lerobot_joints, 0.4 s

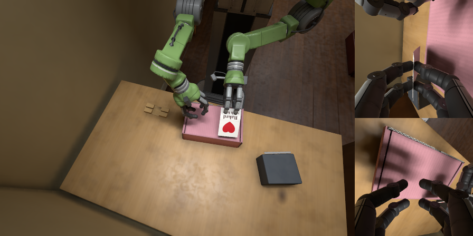R joints -3 -15 69 48 69 -124 -67, 500 -66 950, 0 43 -90, -49 79 37, 17, tips 18 -17 146, 18 16 146, -18 15 146, -18 -15 146. L joints -47 -40 45 91 -34 -76 89, 470 54 962, 87 15 -47, -46 -8 -88, 0, tips 18 5 145, 18 -7 146, -18 -7 146, -18 5 145. Torso joints 793. Base. Camera 821 -8 1561, -39 -19 -90, -31 95 -6
{"right_j1.pos": -3.4, "right_j2.pos": -15.2, "right_j3.pos": 69.4, "right_j4.pos": 48.5, "right_j5.pos": 68.9, "right_j6.pos": -124.1, "right_j7.pos": -67.5, "right_grip.pos": 13, "right_thumb_x.pos": 18.4, "right_thumb_y.pos": -16.6, "right_thumb_z.pos": 145.6, "right_index_x.pos": 18.4, "right_index_y.pos": 16.3, "right_index_z.pos": 145.7, "right_middle_x.pos": -18.4, "right_middle_y.pos": 15.1, "right_middle_z.pos": 145.6, "right_ring_x.pos": -18.4, "right_ring_y.pos": -15.4, "right_ring_z.pos": 145.6, "left_j1.pos": -47.0, "left_j2.pos": -39.9, "left_j3.pos": 44.8, "left_j4.pos": 90.8, "left_j5.pos": -34.1, "left_j6.pos": -75.9, "left_j7.pos": 88.9, "left_grip.pos": 0, "left_thumb_x.pos": 18.4, "left_thumb_y.pos": 4.5, "left_thumb_z.pos": 145.5, "left_index_x.pos": 18.4, "left_index_y.pos": -6.8, "left_index_z.pos": 145.9, "left_middle_x.pos": -18.4, "left_middle_y.pos": -6.6, "left_middle_z.pos": 145.7, "left_ring_x.pos": -18.4, "left_ring_y.pos": 4.9, "left_ring_z.pos": 144.9, "t1.pos": 792.7, "forward.pos": 0.0, "left.pos": 0.0, "turn_left.pos": 0.0}

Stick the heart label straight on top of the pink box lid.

{"right_j1.pos": 4.1, "right_j2.pos": -3.2, "right_j3.pos": 66.0, "right_j4.pos": 32.2, "right_j5.pos": 80.1, "right_j6.pos": -124.2, "right_j7.pos": -55.5, "right_grip.pos": 18, "right_thumb_x.pos": 18.4, "right_thumb_y.pos": -19.1, "right_thumb_z.pos": 146.3, "right_index_x.pos": 18.4, "right_index_y.pos": 19.1, "right_index_z.pos": 146.7, "right_middle_x.pos": -18.4, "right_middle_y.pos": 18.8, "right_middle_z.pos": 146.7, "right_ring_x.pos": -18.4, "right_ring_y.pos": -19.0, "right_ring_z.pos": 146.6, "left_j1.pos": -56.1, "left_j2.pos": -34.1, "left_j3.pos": 43.3, "left_j4.pos": 85.2, "left_j5.pos": -34.6, "left_j6.pos": -81.8, "left_j7.pos": 96.6, "left_grip.pos": 0, "left_thumb_x.pos": 18.4, "left_thumb_y.pos": -5.3, "left_thumb_z.pos": 140.6, "left_index_x.pos": 18.4, "left_index_y.pos": 8.0, "left_index_z.pos": 138.8, "left_middle_x.pos": -18.4, "left_middle_y.pos": 9.0, "left_middle_z.pos": 137.7, "left_ring_x.pos": -18.4, "left_ring_y.pos": -7.1, "left_ring_z.pos": 138.8, "t1.pos": 792.8, "forward.pos": -0.1, "left.pos": 0.0, "turn_left.pos": 0.0}
